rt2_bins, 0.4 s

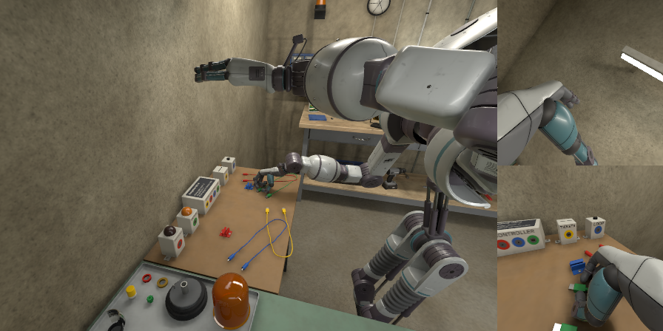R 619 -352 1, 35 38 -86, 72 -70 -1, 11, tips 24 36 134, 26 80 135, 8 54 93. L 706 59 682, 69 -69 -24, -73 -66 -20, 119, tips 21 14 152, 30 -130 154, 6 -130 154. Base. Camera 543 801 803, 10 -87 -49, -99 -11 -1

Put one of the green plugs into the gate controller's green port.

0 128 129 124 128 128 128 230 128 128 128 128 128 128 128 128 128 128 128 128 128 128 128 0 128 128 128 128 128 128 128 128 128 128 128 128
